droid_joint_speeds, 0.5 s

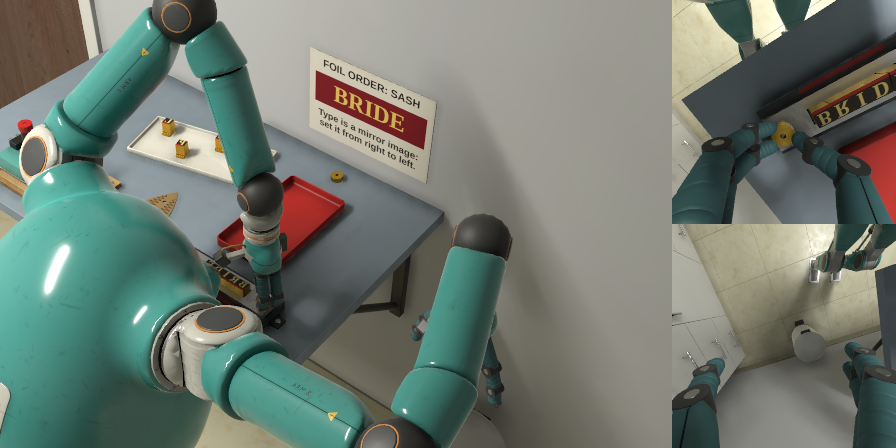R joints 101 113 -59 119 116 -100 -55, 351 -396 220, 0 0 -100, 0 100 0, 126, tips 0 -75 146, 12 74 147, -12 74 147. L joints 164 22 -128 128 -47 27 163, 282 -2 54, 0 1 -100, 28 96 0, 15, tips 0 17 146, 12 -16 147, -12 -14 146. Torso joints 430. Base. Camera -277 -888 1207, 46 57 -68, 79 -61 3

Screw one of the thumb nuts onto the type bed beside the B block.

[0.00, 0.01, 0.00, 0.00, 0.00, 0.00, 0.00, 0.00, 0.000, 0.000, 0.000, 0.000, 0.000, 0.000, 0.000, 0.000, 0.000, -0.48, 0.30, 0.44, 0.01, -0.68, 0.53, -1.44, 1.00, 0.000, 0.000, 0.000, 0.000, 0.000, 0.000, 0.000, 0.000, 0.000, 0.001, 0.000, 0.000, 0.000]
